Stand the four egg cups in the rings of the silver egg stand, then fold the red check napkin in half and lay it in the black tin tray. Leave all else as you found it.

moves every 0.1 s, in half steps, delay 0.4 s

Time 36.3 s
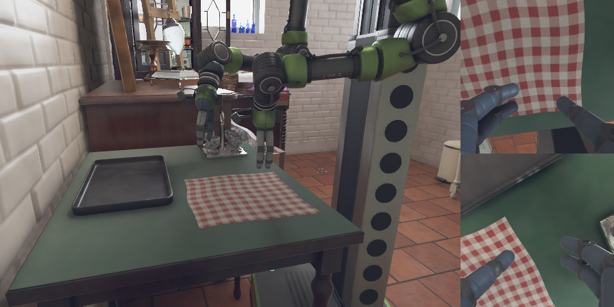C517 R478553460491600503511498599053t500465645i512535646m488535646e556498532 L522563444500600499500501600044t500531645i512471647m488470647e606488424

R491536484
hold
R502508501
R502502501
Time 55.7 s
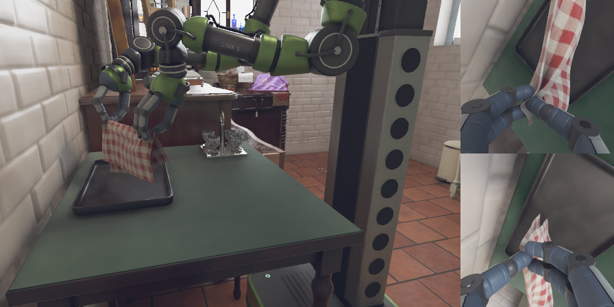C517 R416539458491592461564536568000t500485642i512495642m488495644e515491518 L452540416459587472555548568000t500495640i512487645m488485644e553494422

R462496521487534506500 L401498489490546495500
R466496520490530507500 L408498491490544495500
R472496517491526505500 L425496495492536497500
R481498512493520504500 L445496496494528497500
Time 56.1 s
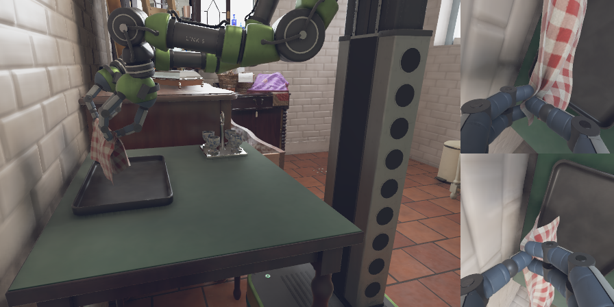C517 R408539462480588457575542551000t500485642i512495642m488495644e515491520 L433540414454586479572550548000t500495640i512487645m488485644e535487421

R490498507 L468498497
L486498496497508500500m500518492
hold
hold
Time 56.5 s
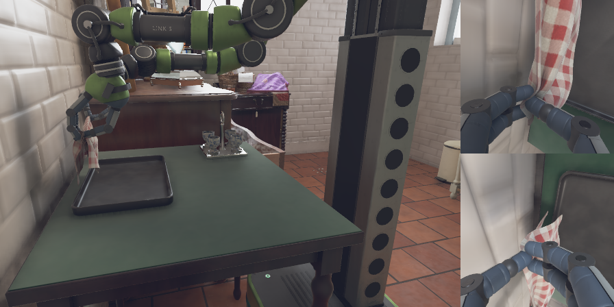C517 R401538465470584455581547535000t500485642i512495642m488495644e516491520 L417539413453587486583549526000t500495640i512487645m488485644e516474420

R501498501
hold
hold
hold
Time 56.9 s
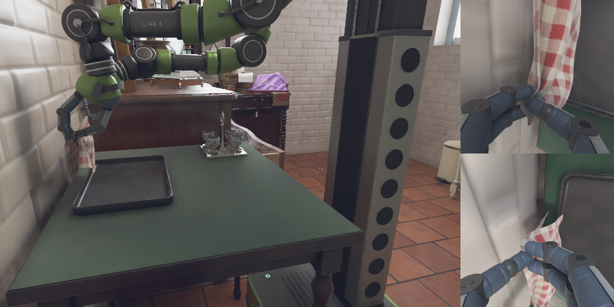C517 R401538466468584455581548532000t500485642i512495642m488495644e516491520 L415539413452587487584550523000t500495640i512487645m488485644e513471420

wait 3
R510514502501500499500 L511512501
R517532504503500497500 L520528504501500499500
R527550506505498493500 L529544506
R534556507506498492500 L536554508503500497500
R541558509506496489500 L543558509502500496500
R546556512508496488500 L550558511502500496500
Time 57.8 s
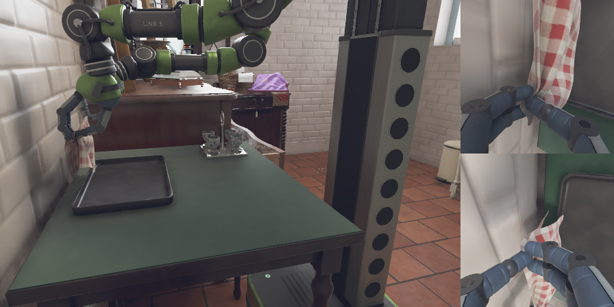C517 R401539466469584456582548533000t500485642i512495642m488495644e516491520 L416540413452587487584550523000t500495640i512487645m488485644e514472420

R550552514508496485500 L555556513500500494500
R553552514509496483500 L556552514502500493500
R555550513511494482500 L556550514502500493500
R555548513511494482500 L557550513502500493500
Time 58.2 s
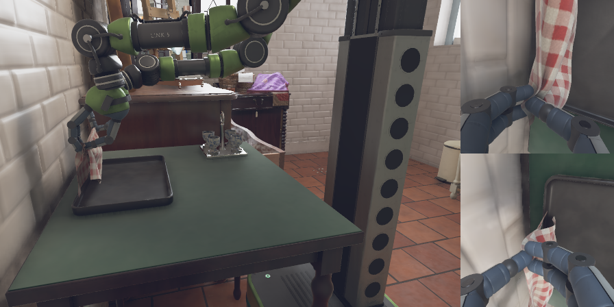C517 R405548467472586458583544535000t500485642i512495642m488495644e518492520 L420547414454588488585548523000t500495640i512487645m488485644e517474420

R556548514511494482500 L556550514502500493500
R556548514511496482500 L557550516502500493500
R556548514511496482500 L557548516503500492500
R553546514509496483500 L557546516
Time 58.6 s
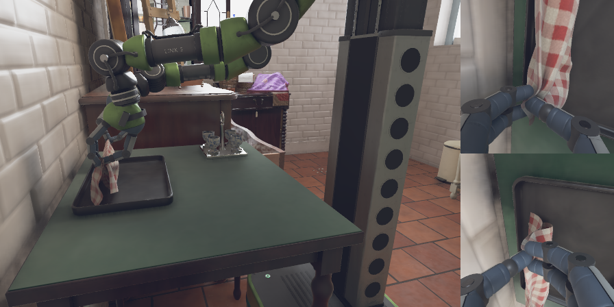C517 R415557469482591462586533540000t500485642i512495642m488495644e521493521 L430557417457590488586544524000t500495640i512487646m488485644e523480421

R550542514508494485500 L553542514502500493500
R545536511506496486500 L548536511
R532524509 L534524507502500496500
Rt500524487
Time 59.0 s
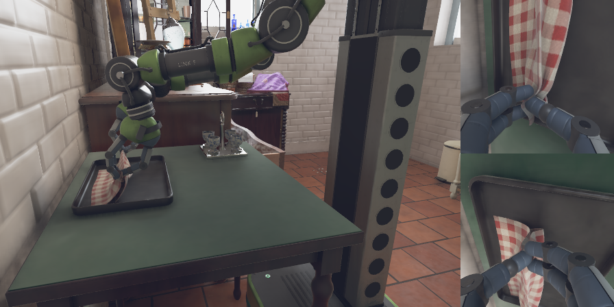C517 R424566471493594467587522544000t500485642i512495642m488495644e524494522 L439566419461591490588540524000t500495640i512487646m488485644e529484422

R507504502501500499500
hold
hold
hold
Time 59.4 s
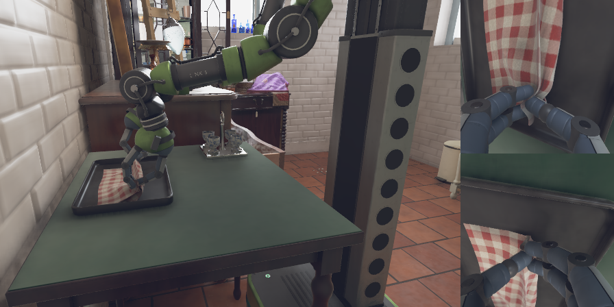C517 R430571473500595470588514546000t500485642i512495642m488495643e525494522 L445571421463593490589538525000t500495640i512487646m488485644e532486423

hold
hold
L501498499
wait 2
R503498500500498500500t500521489i500489493m500485490 L504498499t500484488i500521490m500515494
R504498502t500507498i500507501m500505499 Lt500503499i500506497m500503499
Rt500490503i500524504m500525503 L506498500t500527505i500489501m500490502
R504498502t500483504i500529505m500531503 L506498500t500532505i500482501m500484502
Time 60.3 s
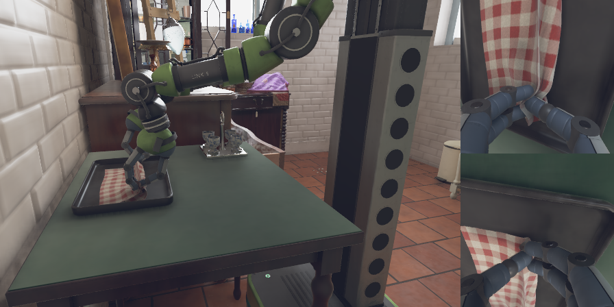C517 R431572473500596471588514546000t500485642i512495642m488495643e525494522 L446572421464593491589537525000t500495640i512487646m488485644e532486423

R506498500t500480504i500532503m500530503 L507498502t500536505i500479502m500483503
R507498502t500488502i500520502m500520501 L507498502t500519501i500488500m500490501
R510496502t500496500i500510500m500510500 L510496502t500508500i500495500
R513494502 L511494503t500501500
R517490504m500501500 L514490504
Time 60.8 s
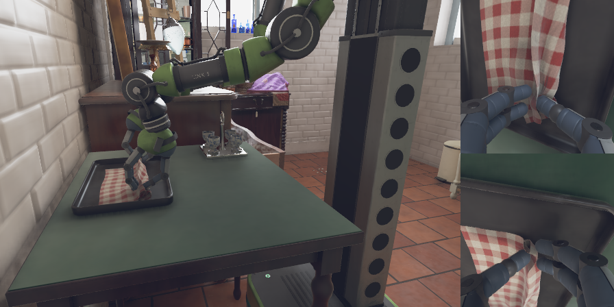C517 R431572474500596471587514547015t500479644i512512645m488512646e525494522 L446572421464593491589537525016t500514644i512481646m488479645e533486423

R517484504 L515484505
R514472504 L514472504
R510460505 L511460501499500501500
R515440513 L519438494497500508500
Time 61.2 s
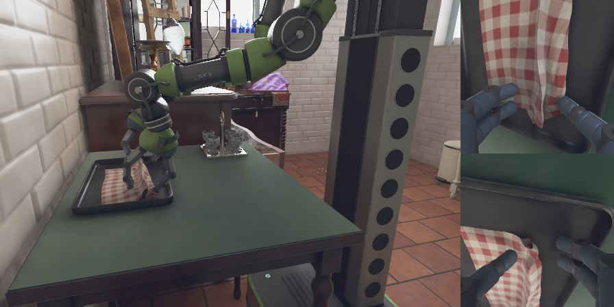C517 R432571474500596471587514547045t500468645i512531646m488530646e526495522 L447571421464593491589537525046t500532645i512469646m488469646e534487423

R524424524 L533422489495500515500
R538412539 L553410481494500527500
R548408551 L572408475491500535500
R554410557 L581416473490500539500
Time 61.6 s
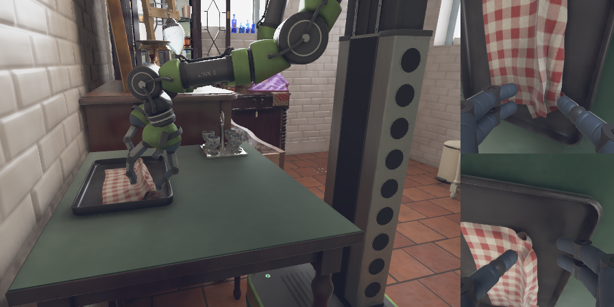C517 R434567474500596471587514547045t500468645i512531646m488531647e531496524 L449567421463593490589538525046t500532645i512469647m488469646e540489423

R552418555 L581424473488500538500
R544436546 L566438478491500532500
R532454536 L549454483493500525500
R519474521 L529472490
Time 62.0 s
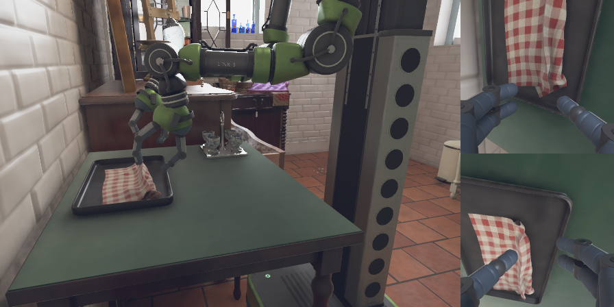C517 R439555480500596471587514547045t500468645i512531646m488531647e538497526 L455555419453587488584548523046t500532645i512469647m488469646e554494423

R509486510
hold
hold
hold
